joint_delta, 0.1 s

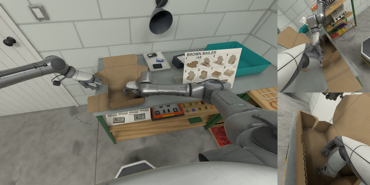R joints 46 41 -69 102 42 -47 26, 622 -73 798, 1 -1 -100, 65 76 0, 46, tips 13 18 134, 25 81 135, 7 81 135, -11 44 71. L joints 67 59 -73 102 108 -50 -44, 616 166 925, 1 0 -100, -2 100 0, 0, tips 26 -85 112, 25 -98 113, 5 -91 120, -14 -85 114. Torso joints 751. Base. Head -13 51. Camera 125 -16 1444, 61 -14 -78, -23 -97 0

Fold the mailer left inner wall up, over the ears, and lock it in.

R491495495485496513493499t500502500i500501500m499500500r500500500 L501496501493504496496500t501499498i500502500m500499500r500500500 T498 B500500500
